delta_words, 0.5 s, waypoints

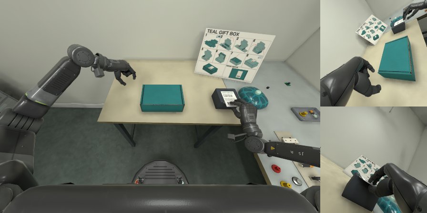R 404 478 347, 2 50 86, 1 -87 50, 4, tips 15 36 125, 25 55 127, 6 56 126, -10 40 66, -22 39 59. L -165 385 438, 14 98 10, -81 17 -57, 27, tips 15 -18 125, 15 -76 125, 7 -44 75, -10 -40 66, -21 -39 60. Base. Head 0 52. Camera 556, 0 82 57, 100 0 0

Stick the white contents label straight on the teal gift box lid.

R right 0 tipaway 0 close 4t502520492i496486495m499488495r500500497l501500498 L right 0 open 1t500500499i500500500m500500500r500500501l500500500 B500500500
